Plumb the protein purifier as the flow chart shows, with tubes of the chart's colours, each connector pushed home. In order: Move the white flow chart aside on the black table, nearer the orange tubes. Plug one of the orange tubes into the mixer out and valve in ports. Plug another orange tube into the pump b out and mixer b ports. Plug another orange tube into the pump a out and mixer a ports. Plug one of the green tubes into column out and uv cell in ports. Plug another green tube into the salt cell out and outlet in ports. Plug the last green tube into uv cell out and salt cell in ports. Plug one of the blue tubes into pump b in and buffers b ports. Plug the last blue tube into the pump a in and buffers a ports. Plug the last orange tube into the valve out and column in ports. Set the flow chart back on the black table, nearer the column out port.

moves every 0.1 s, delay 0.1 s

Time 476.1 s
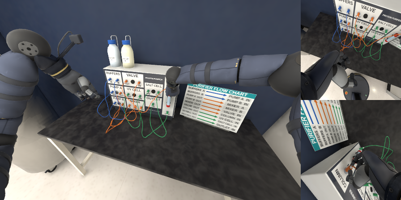C535 R534574396497521598529594481004t518533607i518557607m506546563r490542556l478542551e578521300 L449558333562575477533448421021t516478606i517428607m506457574r490460566l478461560e385569292 E504534

R498502502504509499500e493512508
R498502502503509499500e493513508
R498502502503509499500
R498502502504509499500
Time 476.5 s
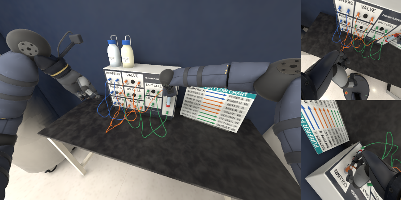C535 R533575396510516598528594482004t518533607i518557607m506546563r490542556l478542551e574525303 L449558333562575477533448421021t516478606i517428607m506457574r490460566l478461560e385569291 E504534

R498502502504509499500
R498502503503509499500e487509506
R498502503503509499500e490514507
R499502503504509499500
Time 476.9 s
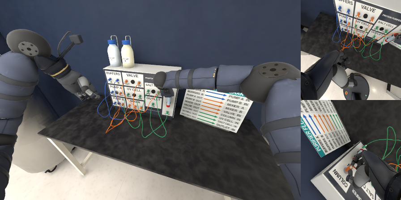C535 R532575396523510597527595484004t518533607i518557607m506546563r490542556l478542551e569529306 L449558333562575477533448421021t516478606i517428607m506457574r490460566l478461560e385569292 E504534

R499502503503507499500
hold
hold
hold
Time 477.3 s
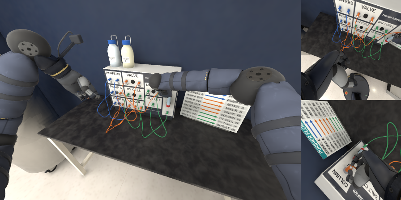C535 R532575396530507595527595485004t518533607i518557607m506546563r490542556l478542551e566530306 L449558333562575477533448421021t516478606i517428607m506457574r490460566l478461560e385569291 E504534

R502501503
R502501504
R503500505
R503500505
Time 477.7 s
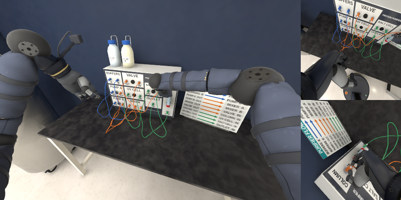C535 R532575397529507595527595485004t518533607i518557607m506546563r490542556l478542551e565530307 L449558333562575477533448421021t516478606i517428607m506457574r490460566l478461560e385569292 E504534

R503501505
hold
R503501504
hold
hold
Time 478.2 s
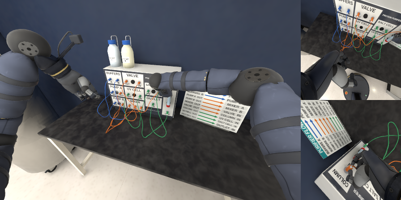C535 R532575397529507595527595485004t517533607i518557607m506546563r490542556l478542551e565531307 L449558333562575477533448421021t516478606i517428607m506457574r490460566l478461560e385569292 E504534

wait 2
R503501501i501494498m500499500r500501500
R503500499t501504498i501497499m500499503r500500502l500499501
R502500497t501500499i500503500m500498507r500499504l501499503
R502500495t500497500i499506500m500497509r500498508l501498508
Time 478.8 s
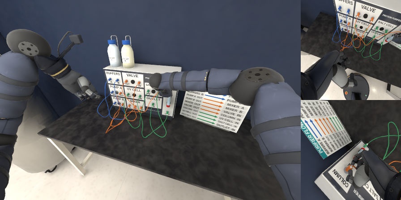C535 R532575397529507595527595485003t517533607i519558608m506545564r490542557l478541551e566530306 L449558333562575477533448421021t516478606i517428607m506457574r490460566l478461560e385569291 E504534

R501499494i499506500m500499509r500499505l501499505
R501499494t500497500m500501508
R500499496t500499500i500501500m500501505r500500502l500500502
R500499498m499501504l500499502
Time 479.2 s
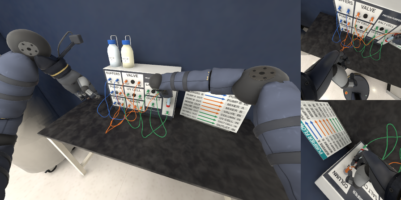C535 R533575394529507595527595485009t517530607i518564608m507543575r490541563l479540557e567529306 L449558333562575477533448421021t516478606i517428607m506457574r490460566l478461560e385569291 E504534

R500500499t500501500m499501502r500500502l500500502
Rl501500501
Rr500499501
Rm500500499
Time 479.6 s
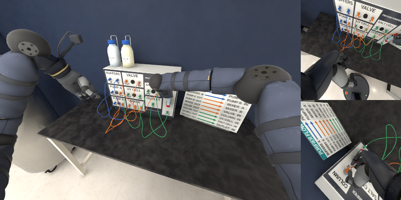C535 R532575394529507595527595485009t517530607i518564608m506544576r490540566l479539559e567529306 L449558333562575477533448421021t516478606i517428607m506457574r490460566l478461560e385569291 E504534

R501500500t500504500i500496500m500500498
R502500499i500495500
R502500497t500504500i500495500
Rt500498500i501495500
Ri501495500
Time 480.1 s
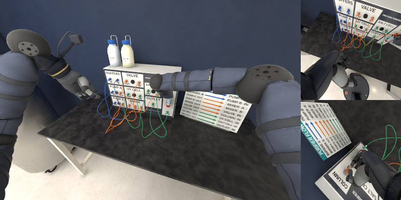C535 R533575393529507595527595485003t517534607i518559608m506544575r490540566l479539559e568529305 L449558333562575477533448421021t516478606i517428607m506457574r490460566l478461560e385569291 E504534

Ri501495500
R500500500i500495500
Ri500495499
Rt500501499i500499499
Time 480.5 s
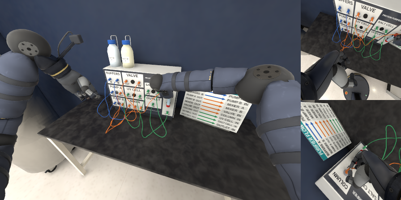C535 R533575393529507595527595484003t517531607i519554609m506544575r490540566l479539559e568529305 L449558333562575477533448421021t516478606i517428607m506457574r490460566l478461560e385569291 E504534

Rt501504498i501497498m500500499r500500499
Rt501505498i501496497m500500497r500501498l500500498
Rt501505499r500500497
Rt500505498i500495497m500500497r500500497l500500497
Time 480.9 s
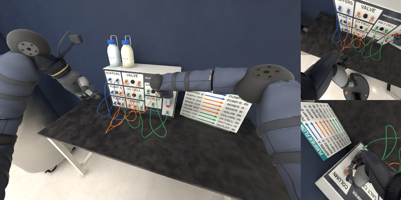C535 R533575393529507595527595485000t518534606i519553608m506544572r490540564l479539558e568529305 L449558333562575477533448421021t516478606i517428607m506457574r490460566l478461560e385569291 E504534

Rt500503499i500496498m500500497r500500497
R500500500499497501500m500500497r500500497l501501498
R500500500498494501500m500500497r500500497l501501498
R501500500497490501500m500500497r500501497l500501498
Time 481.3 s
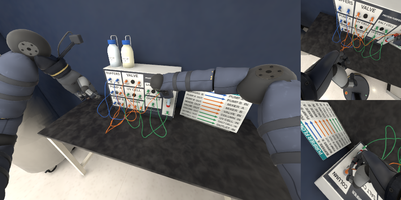C535 R533575393525509596527595484000t518534606i519553608m506544569r490540561l479540555e570528305 L449558333562575477533448421021t516478606i517428607m506457574r490460566l478461560e385569291 E504534

R501500500496487502500
R501500500495484502500t500503499i500497499m500501498l500501498
R501500500495483502500t500503499i500497499m500501498r500501498
R501499500495482502500t500504499i501496499m500501498l500501498
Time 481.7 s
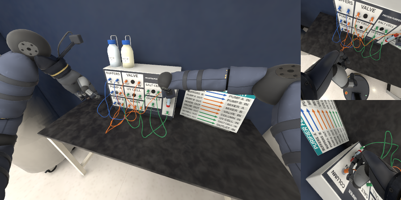C535 R532576393503516599528595484000t518537605i520549606m506544565r490541558l478541553e580528303 L449558333562575477533448421021t516478606i517428607m506457574r490460566l478461560e385569291 E504534

R500499500495482502500t501505498i501496498m500500498
R500499499495483502500t501506497i501495497r500501499l500500499
R500500499497489502500t501507497m500500499r500501499l500500499
R500500500499495501500t500503499i500498499m500501498r500501498l500501498
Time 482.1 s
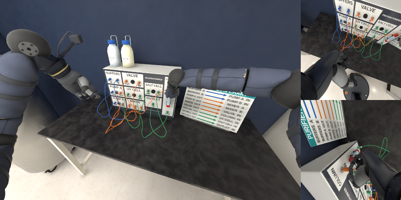C535 R531575393481521596528595485000t518538605i520549606m506545563r490542557l478542551e588529300 L449558333562575477533448421021t516478606i517428607m506457574r490460566l478461560e385569291 E504534

Rt500501500i499500500m500501500r500501500l501500500
Ri500501500m500499502r500500502l501499502
Rm500499504r500499503l501498503
Rm500499504r500499503l500499503
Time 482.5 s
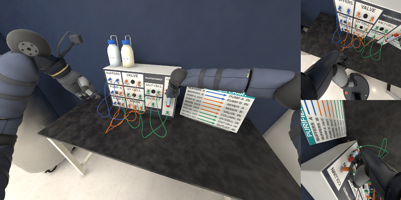C535 R531575393479522595529595485000t518538606i520550607m506544565r490542558l479541553e589529300 L449558333562575477533448421021t516478606i517428607m506457574r490460566l478461560e385569291 E504534

Rl501500502
R500500499t500497501i499504501m500499504r500499503l500500502
Rt500492501i498512501m500500506r500498504l500500503
R500499499t500490502i498515501m500500506r500499503l500499505
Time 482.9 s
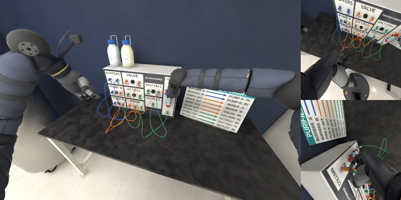C535 R531576393479522595529595485000t518535606i519555608m506543570r490541562l478541555e589529300 L449558333562575477533448421021t516478606i517428607m506457574r490460566l478461560e385569291 E504534

R500499499500499500500i498511500m500500504l501498503
R500500499499497500500t500497500r500500502l500499503
R500500500498494501500t500499499
R501500500498490501500r500500502l500500501
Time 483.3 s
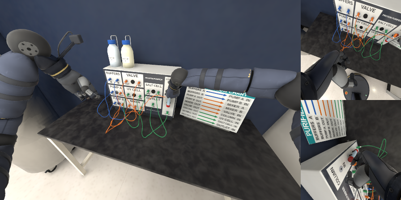C535 R531575392475523594529595485011t518528607i517566608m506543574r490540564l478539560e590530299 L449558333562575477533448421021t516478606i517428607m506457574r490460566l478461560e385569291 E504534

R501500500497486501500
R500501500495483501500
R499501500495483502500
R499501500496484502500
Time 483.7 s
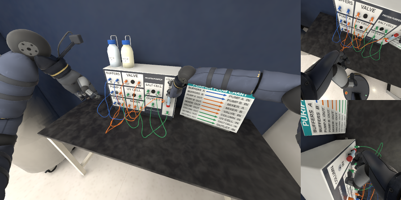C535 R530576392454527584530594486012t518528606i517566608m506543574r490540565l479539560e596533298 L449558333562575477533448421021t516478606i517428607m506457574r490460566l478461560e385569291 E504534

R499502500497486501500
R499501500498490501500
R499501501499494500500
R500500501
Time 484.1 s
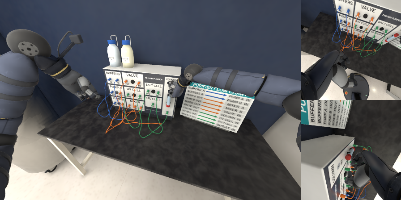C535 R529577392441529575531594487012t518528606i517566608m506543574r490540565l479539560e598537298 L449558333562575477533448421021t516478606i517428607m506457574r490460566l478461560e385569291 E504534

R500500500500499500500
hold
hold
hold
hold
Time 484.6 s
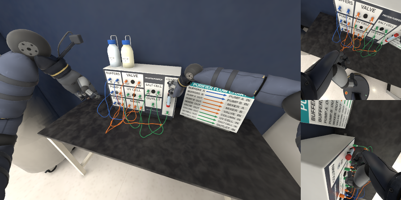C535 R529577392441529575531594488012t518528606i517566608m506543574r490540565l479539560e598537298 L449558333562575477533448421021t516478606i517428607m506457574r490460566l478461560e385569291 E504534

hold
R498500492t500498500i500502500 L502502500503501502500t501499500i500501500
R496500482t499494500i499506500 L506507502508502504500t501495500i500505500e494499494
R498503470 L516519505514504506500e489496488
R504507462 L526531509519505509500i500504500e491500490
